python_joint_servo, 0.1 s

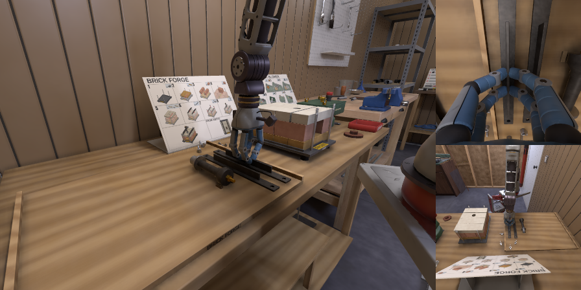R joints 38 36 127 1 18 -100, 598 -266 860, 0 1 -100, 50 87 1, 0, tips 19 -7 146, 18 7 146, -18 6 146, -18 -8 146. Torso joints 457. Base. Camera 501 288 1096, 30 -89 -34, -95 -32 -1
arm.servo_j([0.669, 0.623, 2.211, 0.024, 0.313, -1.739])
arm.gripper.move(0.000)
arm.move_thumb(0.019, -0.007, 0.146)
arm.move_index(0.018, 0.007, 0.146)
arm.move_middle(-0.018, 0.006, 0.146)
arm.move_ring(-0.018, -0.008, 0.146)
torso.move(0.457)
base.move(0.000, 0.000, 0.000)

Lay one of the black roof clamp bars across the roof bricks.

arm.servo_j([0.707, 0.559, 2.201, 0.020, 0.386, -1.770])
arm.move_thumb(0.018, 0.018, 0.130)
arm.move_index(0.018, -0.028, 0.122)
arm.move_middle(-0.018, -0.029, 0.120)
arm.move_ring(-0.018, 0.028, 0.121)
